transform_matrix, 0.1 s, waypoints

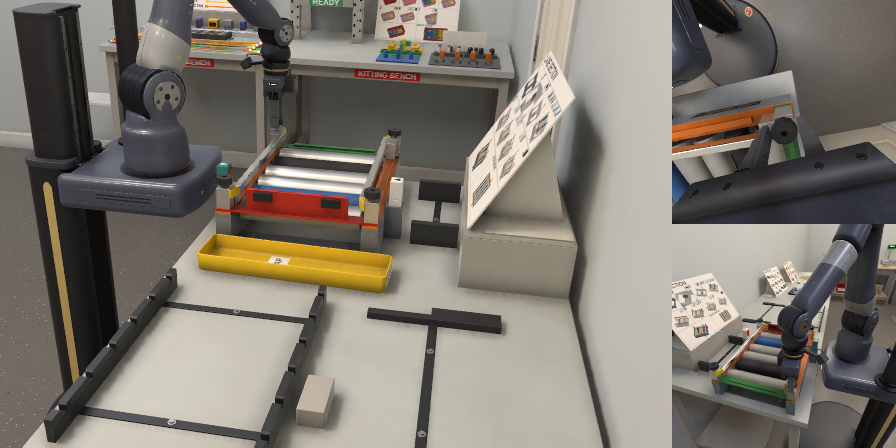R 262 290 145, 0 0 -100, -8 100 0, 39. Base. Camera 703 -1429 666, -15 90 -42, 98 17 3
matrix: -0.997 -0.079 -0.003 0.262 -0.079 0.997 -0.002 0.290 0.003 -0.002 -1.000 0.145; gripper: 0.039
base: 0.000 0.000 0.000

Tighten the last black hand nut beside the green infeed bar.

matrix: -0.935 0.354 -0.004 0.262 0.354 0.935 -0.002 0.291 0.003 -0.003 -1.000 0.145; gripper: 0.000
